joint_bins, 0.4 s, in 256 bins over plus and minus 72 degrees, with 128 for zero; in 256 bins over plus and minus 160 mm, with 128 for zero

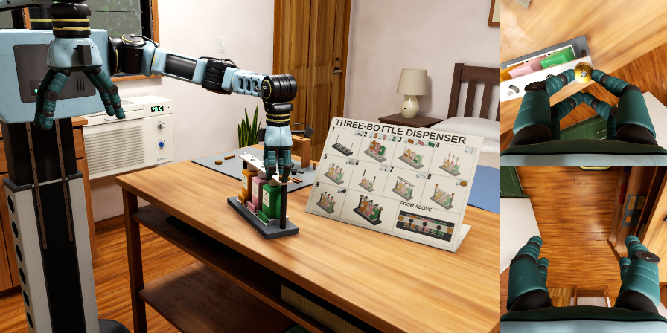R joints 115 21 -101 65 -69 98 133, 555 -125 383, 0 0 -100, 0 100 0, 112, tips 19 -66 131, 19 66 131, -19 66 131, -19 -66 131. L joints 71 44 -66 63 -107 93 -19, 580 350 168, 0 0 -100, 82 -57 0, 18, tips 19 17 130, 19 -17 131, -19 -5 126, -19 5 126. Torso joints 796. Base. Camera 1353 -445 548, -70 64 -31, 67 74 1

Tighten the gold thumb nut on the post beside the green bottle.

128 128 128 128 128 128 128 255 128 128 128 128 128 128 128 128 128 128 128 128 128 128 128 128 128 128 128 58 128 154 140 129 90 152 128 102 145 128 154 145 128 128 128 128
